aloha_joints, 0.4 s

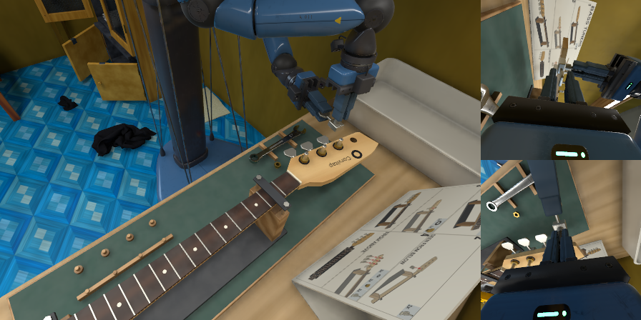R joints -38 22 78 -7 -95 55, 501 75 172, 14 -5 -99, 31 95 0, 7. L joints -19 -18 75 -1 33 -89, 452 87 134, 94 -33 0, 0 0 100, 20. Torso joints 830. Base. Camera 697 -456 605, -44 44 -78, 66 75 6
[-0.327, -0.314, 1.313, -0.021, 0.574, -1.554, 0.21, -0.659, 0.391, 1.360, -0.125, -1.666, 0.962, 0.08, 0.830, 0.000, 0.000, 0.000]

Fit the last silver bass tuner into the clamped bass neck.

[-0.325, -0.305, 1.308, -0.025, 0.568, -1.551, 0.00, -0.659, 0.391, 1.360, -0.125, -1.666, 0.962, 0.00, 0.830, 0.000, 0.000, 0.000]
